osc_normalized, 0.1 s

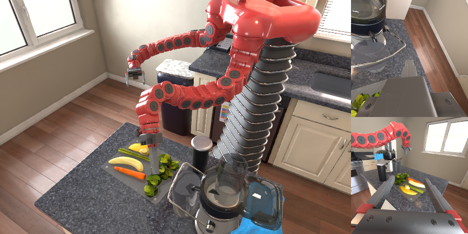R 637 -65 270, 10 99 -7, 99 -10 -3, 80. L 652 578 275, 5 72 -69, 80 38 46, 0. Camera 730 1139 983, -20 -75 -63, -97 26 0

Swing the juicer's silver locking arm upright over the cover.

[0.000, 0.000, 0.000, 0.000, 0.000, 0.000, -1.00, 0.021, -0.029, -0.062, -0.008, -0.020, 0.041, 1.00]
